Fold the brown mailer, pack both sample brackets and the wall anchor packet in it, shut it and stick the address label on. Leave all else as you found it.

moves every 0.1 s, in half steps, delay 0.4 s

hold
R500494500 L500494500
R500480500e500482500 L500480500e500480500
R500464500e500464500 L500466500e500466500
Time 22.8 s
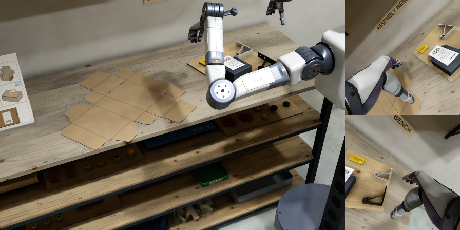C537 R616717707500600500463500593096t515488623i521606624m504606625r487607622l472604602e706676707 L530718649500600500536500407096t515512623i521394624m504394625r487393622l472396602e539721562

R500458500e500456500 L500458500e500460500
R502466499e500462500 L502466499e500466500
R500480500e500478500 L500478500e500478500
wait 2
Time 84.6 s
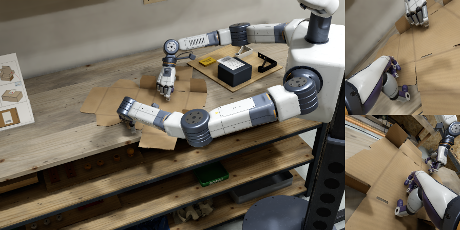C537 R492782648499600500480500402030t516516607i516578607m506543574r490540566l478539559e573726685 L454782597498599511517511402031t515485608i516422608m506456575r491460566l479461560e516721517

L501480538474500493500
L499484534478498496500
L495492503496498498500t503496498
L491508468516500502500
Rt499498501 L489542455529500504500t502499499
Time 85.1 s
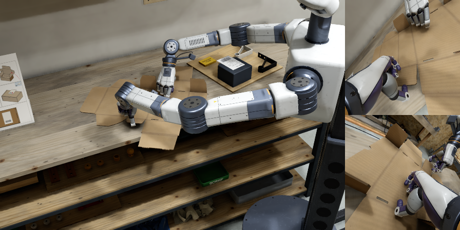C537 R492782648499600500480500402030t516516607i516578607m506543574r490540566l478539559e572725685 L454775599501600494517494402030t515485607i516422608m506456575r491460566l479461560e513712525

L488566467532500505500t499502501
L495562503527500504500t498503501
L498534530521500503500
L499498534511500502500e501502502
Rt498498501 L498476526t500501500e493482504
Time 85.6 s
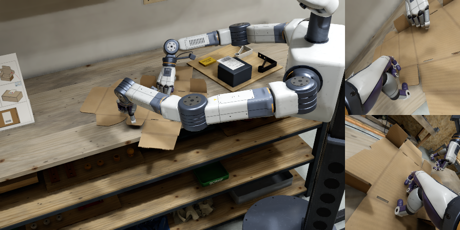C537 R492782649499600500480500402029t516516607i516579607m506543574r490540566l478539559e573725685 L454774597501600496517496402026t518481606i516422608m506456575r491460566l479461560e513713521

L499458534e492472510
L502456549e492476524
L504464567502500499500e492476539
L505478576
L506500578
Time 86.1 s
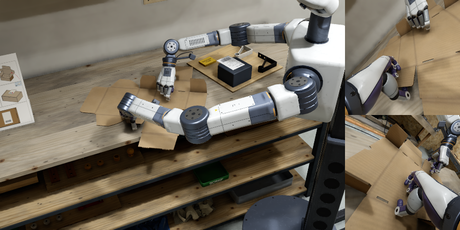C537 R492782648499600500480500402030t516516607i516578607m506543574r490540566l478539559e573726685 L454778601498599511518512402029t516484607i516422608m506456575r491460566l479461560e515719518

L504518579
L502538568
Ri499506502 L502550557
Rt497497501 L499556539
L497550524
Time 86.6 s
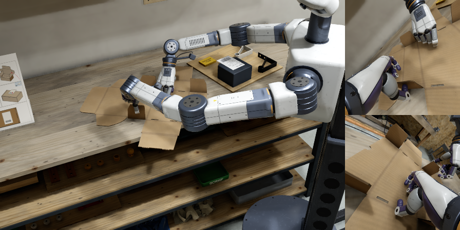C537 R492782648499600500479500402030t516516607i516578607m506543574r490540566l478539559e573726685 L457770617498599512517512402030t516484607i516422608m506456575r491460566l479461560e514714528

L496536512
Ri499505503
hold
L494514502
Rt498498501 L491484489
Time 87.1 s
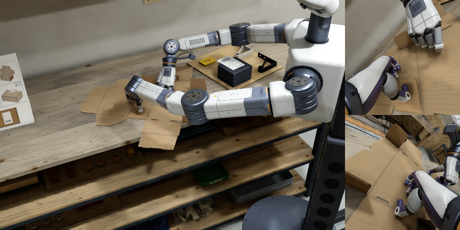C537 R492782648499600500479500402030t516516607i516578607m506543574r490540566l478539559e573726685 L459780629498599512518512402029t516484607i516422608m506456575r491460566l479461560e517720543

L487448473e484462448
L482426452500500500500
Rt498498501i499504502 L485432438
Rt498499501 L484446426
L489458418501502497500
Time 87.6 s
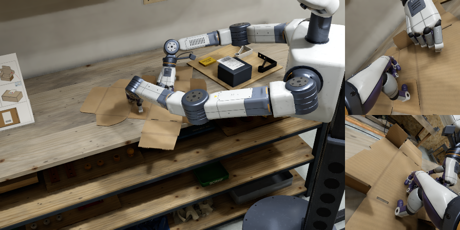C537 R492782648499600500479500402030t515516607i516579608m506543574r490540566l478539559e573726685 L459779629498599512518512402029t516483607i516422608m506456575r491460566l479461560e516720542

Ri499503503 L503480407501508497500
L518502404499514498500e512494403
L526514401499516498500
L527516403501516497500
Ri499502502 L528520402499516496500
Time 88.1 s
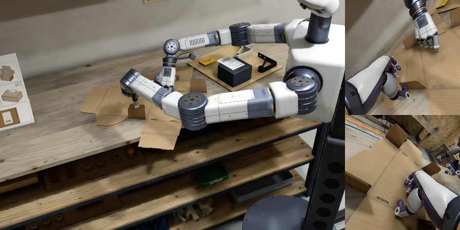C537 R492782648499600500479500402030t515516607i516579607m506543574r490540566l478539559e573726686 L457761612497599512517512402029t516484607i516422608m506456575r491460566l479461560e513710522

L529520403499516496500
L535530412499516498500
L541542420499518498500e533510435
Ri499501502 L547560433499520498500e534514443
L547566447499520496500e532516455
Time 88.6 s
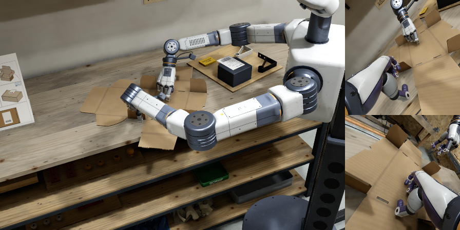C537 R492782648499600500479500402030t515516607i516579608m506543574r490540566l478539559e573726686 L465761586499599512504512401029t516484607i516422608m506456575r491460566l479461560e518711497

L531548470e519514475
L506520491499504498500
hold
L493506504
Ri500500502
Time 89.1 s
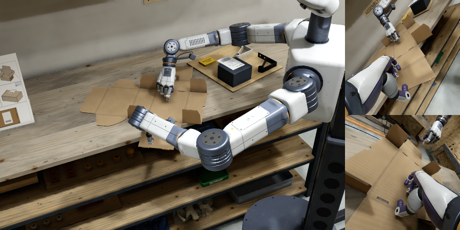C537 R492782648499600500479500402030t515516607i516579608m506543574r490540566l478539559e573726686 L477772565501599512488512401029t516484607i516422608m506456575r491460566l479461560e527715480

L492516503
Rt498500501 L489532502
Ri499500502 L488544503499502498500
L491548504
Ri499499502 L493538507
